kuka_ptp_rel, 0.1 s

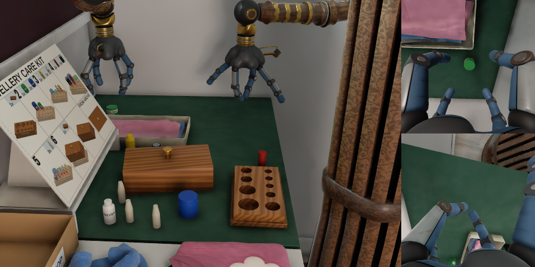R joints 40 48 -103 111 46 -95 -35, 505 -28 100, 0 0 -100, -32 95 0, 10, tips 0 -15 179, 146 0 157, 0 15 179, -146 0 157. L joints 42 70 -97 66 74 -75 -53, 796 338 124, 0 -1 -100, -16 99 -1, 126, tips 0 77 179, 68 0 179, 0 -68 179, -70 0 179. Torso joints 505. Base. Camera -606 882 652, 75 -49 -44, -55 -83 -1

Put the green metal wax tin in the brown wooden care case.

L: GRIP(107.1)
L: SET_thumb({thumb_x 0.0, thumb_y -2.5, thumb_z 0.0})
L: SET_index({index_x -3.4, index_y 0.0, index_z 0.0})
L: SET_middle({middle_x 0.0, middle_y 3.4, middle_z 0.0})
L: SET_ring({ring_x 4.2, ring_y 0.0, ring_z 0.0})
